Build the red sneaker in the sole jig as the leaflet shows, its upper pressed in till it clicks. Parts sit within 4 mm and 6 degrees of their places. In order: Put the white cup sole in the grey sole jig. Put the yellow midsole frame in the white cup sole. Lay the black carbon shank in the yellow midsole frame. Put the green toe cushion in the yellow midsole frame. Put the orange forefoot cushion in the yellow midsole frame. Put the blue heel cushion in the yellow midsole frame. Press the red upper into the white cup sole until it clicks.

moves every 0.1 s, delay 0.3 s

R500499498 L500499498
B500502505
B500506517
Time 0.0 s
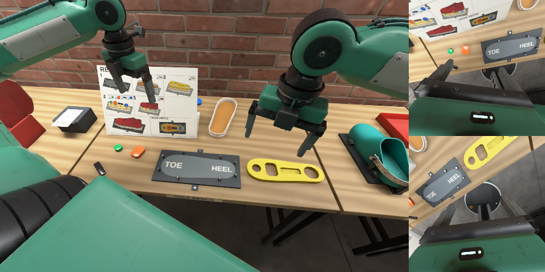C548 R538577312500600500588500453110e622535273 L447575360500600500588500452110e366543321

B500512533
R498499500 L498500500 B500517548
B499521559
B499524566
B499524567
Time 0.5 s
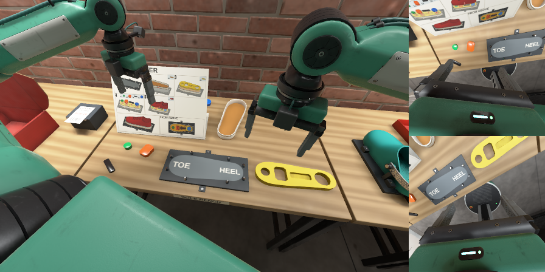C548 R538577312500600500588500453110e621535274 L447575360499600499588500452110e365544321

B499523564
B498520559
B499517548
B500512533
B500506517
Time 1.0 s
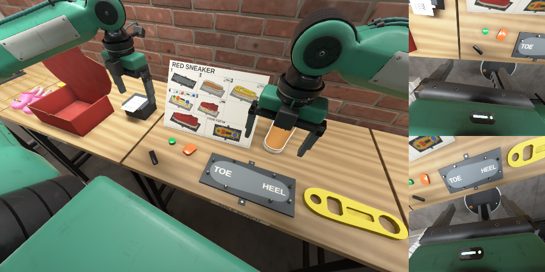C548 R538577312501600500588499453110e623535273 L447575359500600499588500452110e366543321

hold
hold
hold
hold
R508499507500501500500 L502511498500504500500
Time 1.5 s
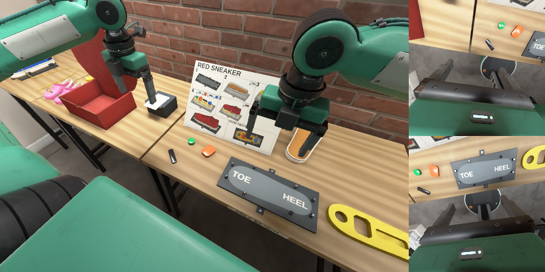C548 R539577312500600500588500453110e622535273 L447575359500600499588500452110e366543321

R521498516500502500500 L507523496500508500500
R536498527500503500500 L513537494500513500500
R545497535500504500500 L516549492500517500500
R550497539501505500500 L516556492501518500500
R551497541501505500500e507502493 L517558492501520499497
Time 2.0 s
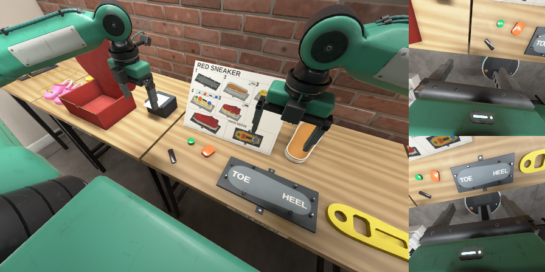C548 R545576317500600500587499451110e624536272 L449582359500600499583500445110e366544321

R552496542501505500500 L517558491500520499500
R551496542501505500500 L517558491500520499500
R550497540500504500500 L516555492501519499500e516504519
R549497540500504499500 L515550493501517499500e518508520
R549501540501505499500 L512539494500513500500e515509518
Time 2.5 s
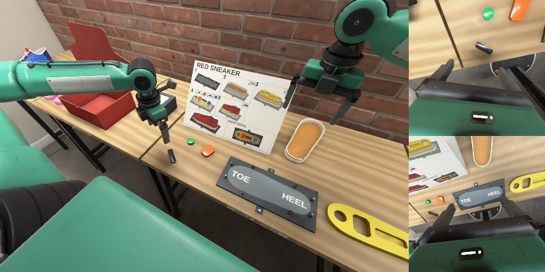C548 R571575340500600500582500443110e629538268 L458613355500600499558500419107e369547326

R549507540501505499500 L508527495500509500500e512512513
R544520536501504500500 L505513497501505499500
R538534531501503500500
R528548521501502499500
R516556512501502499500e496526507
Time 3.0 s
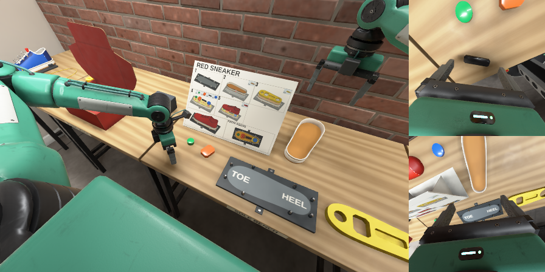C548 R600578364499600499577500436110e623541274 L464636352500600500535500406107e377551335

R507560505e500528502
R502561501e500531502
R500561499e499532501
R500557499e497530502
R501544499
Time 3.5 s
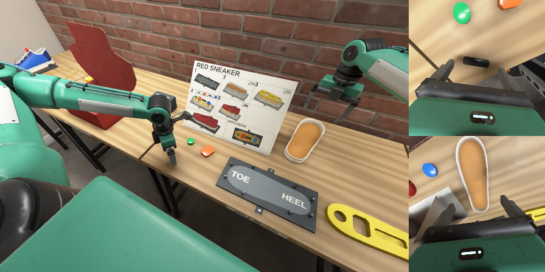C548 R608608371500600499575500434110e621555278 L464636352501600500535500406107e377551335

R500532498
R500516498
R500504498
hold
hold
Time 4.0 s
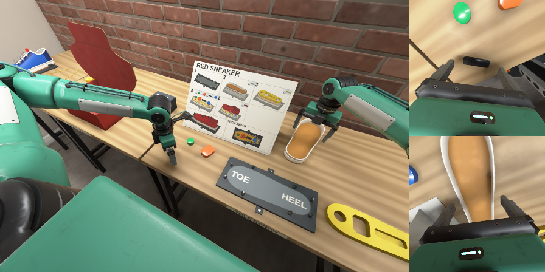C548 R608631370500600499575500434110e620567278 L464636352501600500535500406107e377551335

hold
hold
hold
R500498498 L500498498
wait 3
R500507498
R499514498
R499517499 L501499499
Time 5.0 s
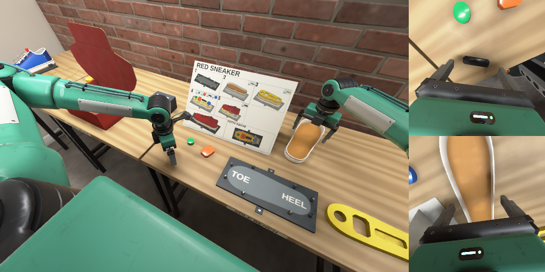C548 R608630370500600500575500434110e621567277 L464636352501600500535500406107e377551335

R500515499500500499497
R500514498
R500512498
R500506499
hold
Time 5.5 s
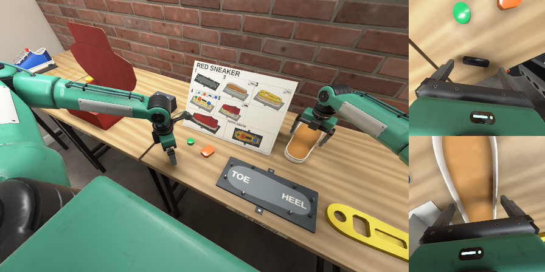C548 R608637370500600499575499434107e620570278 L464636352501600500535500406107e377551335

hold
R500499499501500500487
hold
hold
hold
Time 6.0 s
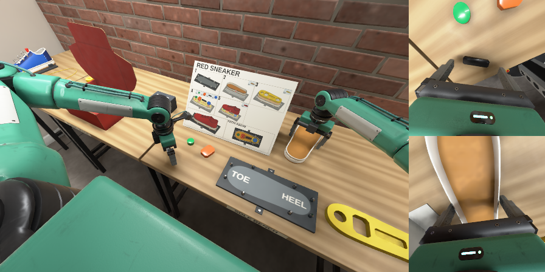C548 R608641370501600500575499434106e619572278 L464636352501600500535500406107e377551335

R500499498500500501495
hold
hold
R500489494500498500500
R501479487500494500500e512486492
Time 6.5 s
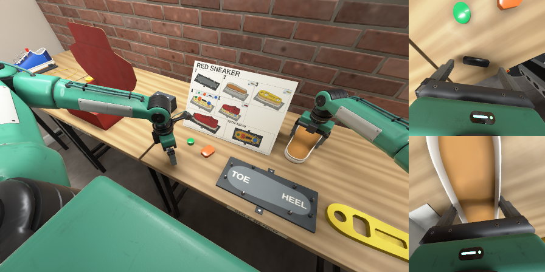C548 R608641370500600500575500434097e620572278 L464636352501600500535500406107e377551335

R503477468500486500500
R503482449500478501500
R504486439500473501500
R503489435499470500500
R497491435499468500500e530492454
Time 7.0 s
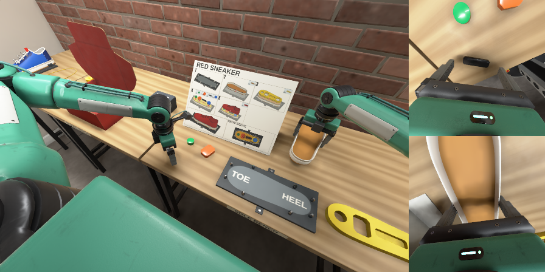C548 R608633361501600500584499446097e632567266 L464636351501600500535500406107e377551334

R490491437499466500500
R477491443499462501500
R463492450499459501500
R450493465499461500500e501496499
R441494479499464500500e492496519
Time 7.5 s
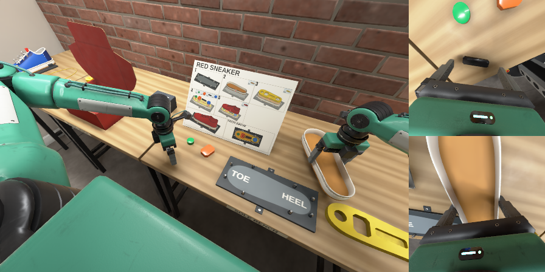C548 R606628328501600500600499503097e647563242 L464635352501600500535500406107e377551335

R436496490499466500500e485500532
R435497496500468501500e479502539
R437498498500471501500e476501541 Le502501501
R443500498500474501500e476502538
R461505498500482500500
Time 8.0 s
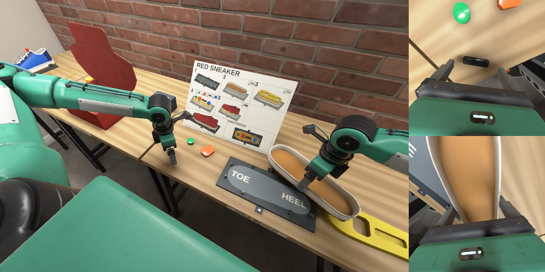C548 R577627315501600499575500566097e642564252 L464637352501600500535500406107e377551335

R479510499501490500500
R492509498
R499502498500499501500
R501499499
hold
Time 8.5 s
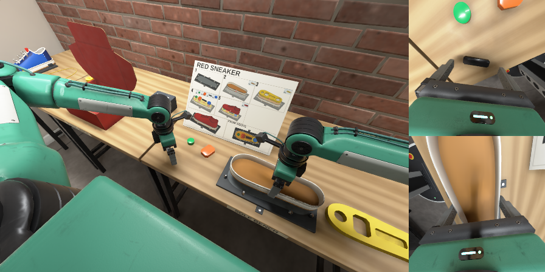C548 R555629314500600500547500588097e634565264 L464636352501600500535500406107e377551335

hold
hold
R500506499
R500512499
R501514499
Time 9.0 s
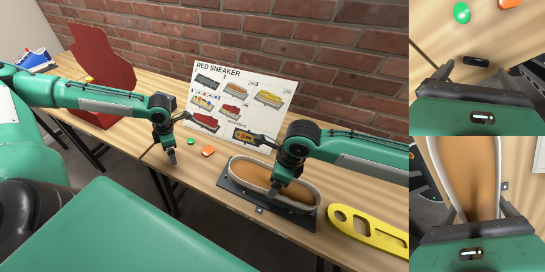C548 R555629314500600499547501588097e634565264 L464636352501600500535500406107e377551335

R501513498
R500512498501501500500
R500510499501501500513
R500505499500500500500
hold
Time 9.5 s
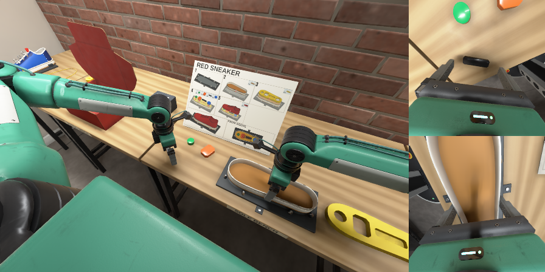C548 R555635314500600499547501588097e633568264 L464636352501600500535500406107e377551335

hold
hold
hold
R501488498
R505477496500503500500
R522476488500513500500
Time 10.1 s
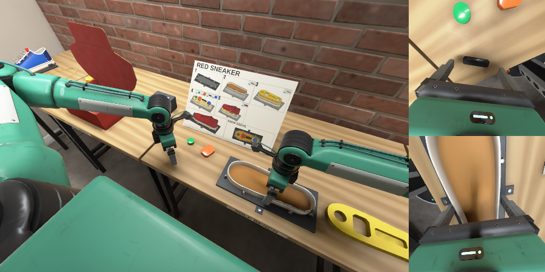C548 R555638314500600500548500588110e633570264 L464636352501600500535500406107e377551335

R540482480500523500500e527488463
R551492473500529500500e532491450
R556500471500532500500
R557503470500533500500
R557503470500533500500
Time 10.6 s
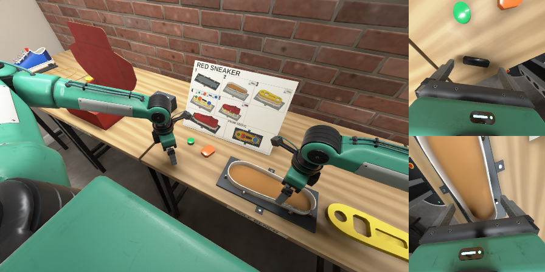C548 R570629307500600500572500570110e644564249 L464635352501600500535500406107e377551335

R557503470500534499500
R557504470500533499500e512496439
R558504470500533500500e507493441
R558503471500533500500
R555503472499532500500
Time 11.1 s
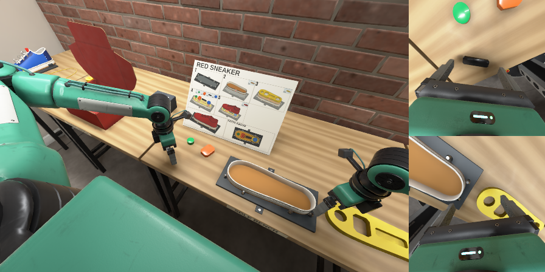C548 R601631291500600500599500514110e654564215 L464635352501600500535500406107e377551335

R551503473499530500500
R539502479500523499500
R526500486500516499500
R512500494500508500500
R503500498
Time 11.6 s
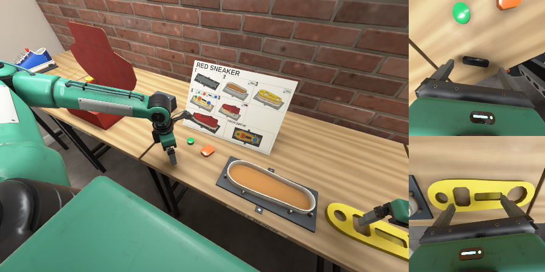C548 R629633277500600500591500459110e654563188 L464635352500600500535500406107e377551336

hold
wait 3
R499499500
hold
R499499500
hold
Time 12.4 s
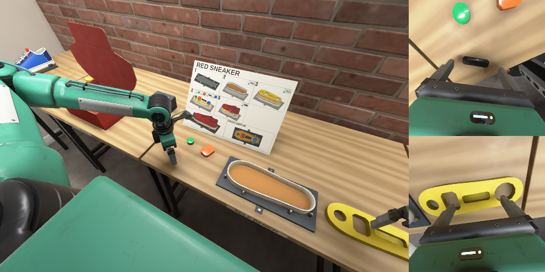C548 R632633276500600500588500452110e654562186 L464635352500600500535500406107e377551336

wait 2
R500510500
R501520501
R501522501
R500518500
R499510499
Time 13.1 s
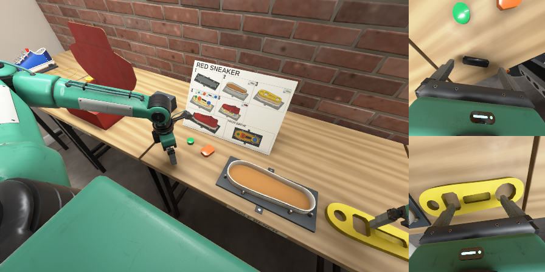C548 R632636276500600500588500453110e654564187 L464635352500600500535500406107e377551336

hold
hold
R500499499500500499486
hold
hold
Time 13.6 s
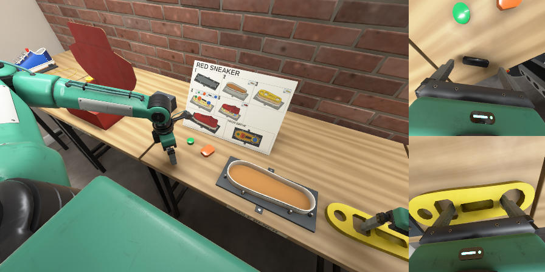C548 R632643277500600500588500453110e654565188 L464635352500600500535500406107e377551336

hold
hold
R499499500500500500495
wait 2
R500499499
hold
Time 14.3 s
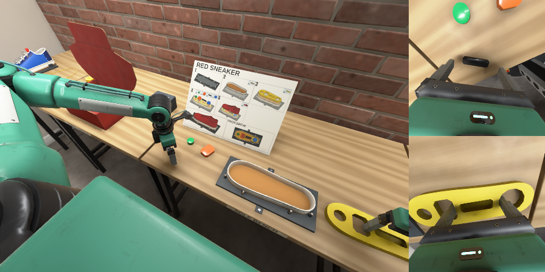C548 R632642277500600500588500453100e654565188 L464635352500600500535500406107e377551336

hold
R500499499
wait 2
R500488499
R498476499e500492499
R492465503e501489503
R483461508e502490511
R468471515e503497525
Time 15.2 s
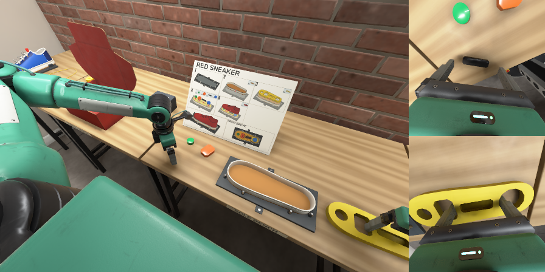C548 R632638277500600500588500453100e654564187 L464636352500600500535500406107e377551336

R454484521e504499538
R448494525
R445497527
R445499526
R446500525e492505557
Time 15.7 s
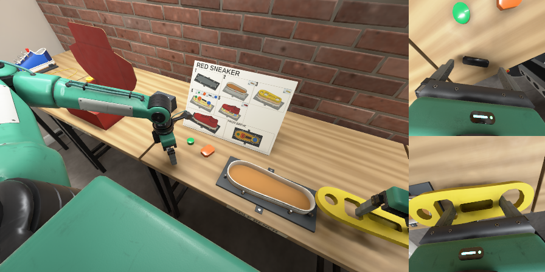C548 R614625286501600500588499452100e655561203 L464635352500600500535500406107e377551336

R445499526e489503558
R446499526e484502559
R446500525e480503558
R446499525
R449500524
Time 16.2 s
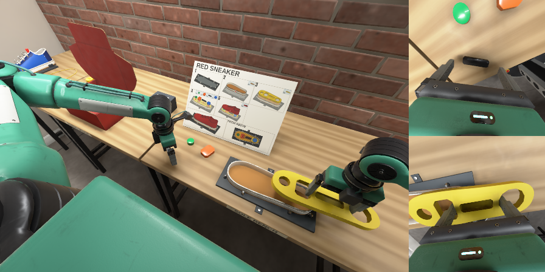C548 R584626300501600499588499452100e650564235 L464636352500600500535500406107e377551335

R454502522501499501500
R469508514
R484512506
R495509501
hold
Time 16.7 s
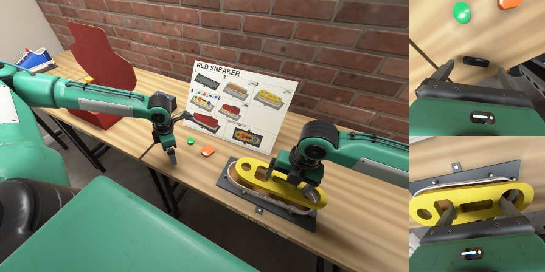C548 R559628312500600500588500453100e637567260 L464636352501600500535500406107e377551335

hold
hold
R501505499500501500500
R502512499
R501515499
R501514498e499505500
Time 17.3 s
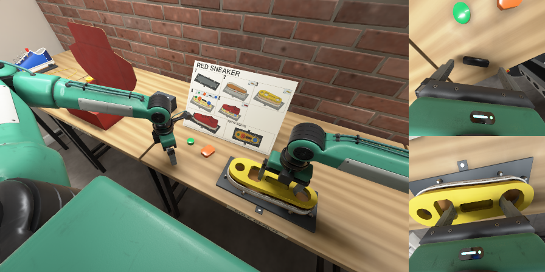C548 R557630313500600500588500453100e636569261 L464636352501600500535500406107e377551335

R501512499
R500511499500500500510
R500507499
hold
hold
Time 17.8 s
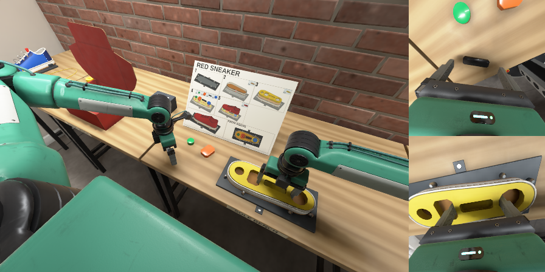C548 R558637313500600500588500452100e635572261 L464636352501600500535500406107e377551335

hold
hold
R501488498 L501507500500500500485e502505503
R503476498 L501516502500500500474e505512505
R516467499 L501518501
R531464500 L500514500
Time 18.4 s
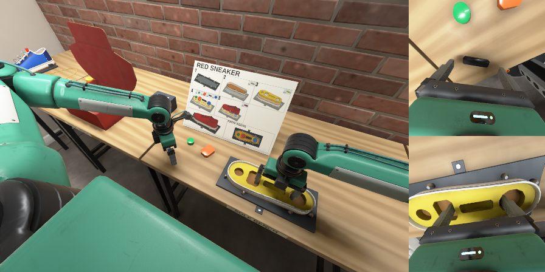C548 R558638313500600500588500452110e635572261 L464637352501600500535500406103e377552335

R546469499 L501507499
R556476499e522483464
R560480499
R559480500 L500498499500500500488
R557480500
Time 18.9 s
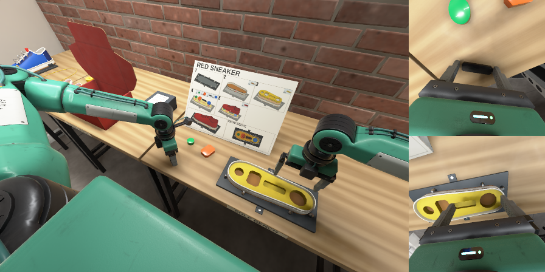C548 R577621313500600500588500452110e644562248 L465643353500600500535500406081e379555337

R554482499
R541486499e507492480
R526490499
R513495499 L499500499500500500497
hold
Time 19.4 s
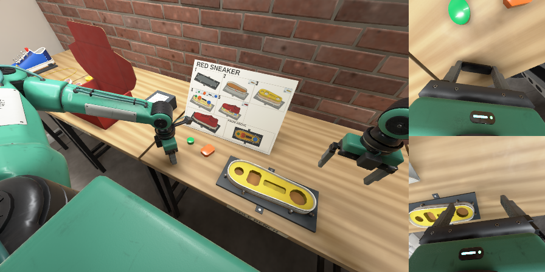C548 R605612314500600500588500452110e651557232 L464643353500600500535500406071e378555337

hold
hold
hold
L500488499
L501475498
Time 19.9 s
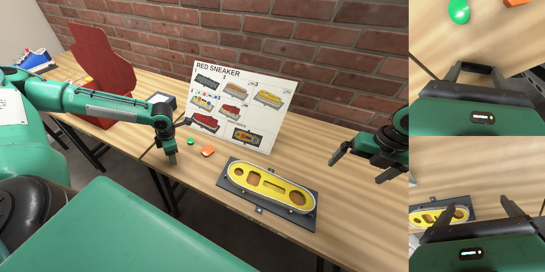C548 R609611314500600500588500452110e651557230 L464644353500600500535500406071e378555337

L507464496500499500500
L516459492500497500500
L533468485500493500500e526484521
L548483480500489501500e545482535
L556493477500488501500e560484540
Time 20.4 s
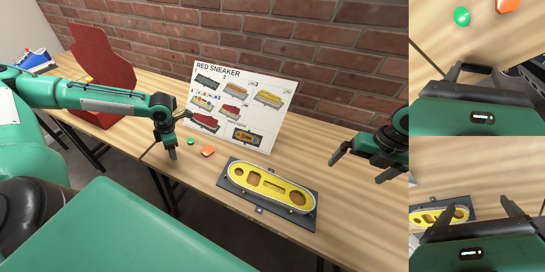C548 R609611314500600500588500452110e652557230 L468630351501600500537500407071e378552337

L558498476500487500500e564489536
L558499475500487499500e568491531
L557499474499487500500e570494526
L558499475499487499500e571496520
L558500476500487499500
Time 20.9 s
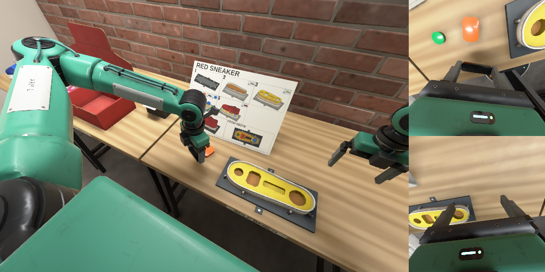C548 R609611313500600499588500452110e651557230 L497625339500600501557501418071e409544355

L558499476500487499500
L558499476500487500500
L557499476500487500500e566501499
L557499476500487499500e566500493
L556500477500488499500e561503490
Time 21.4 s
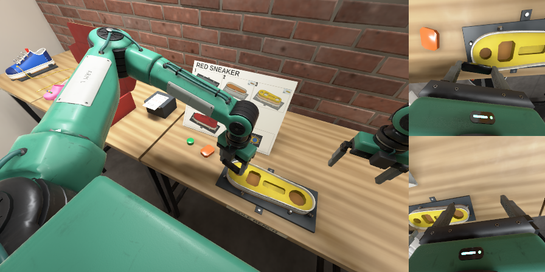C548 R608611313500600500588500452110e651557230 L529625326499600500575501434071e447543361

L551502479500489499500e554506488
L535508486500492499500
L517512493500496499500
L505509498
hold
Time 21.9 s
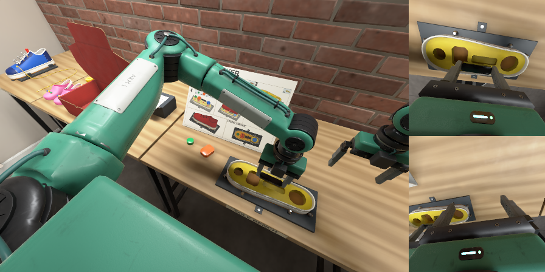C548 R608611314500600500588500452110e650557230 L556627315499600500587501451071e477544356

hold
hold
hold
hold
L497499500
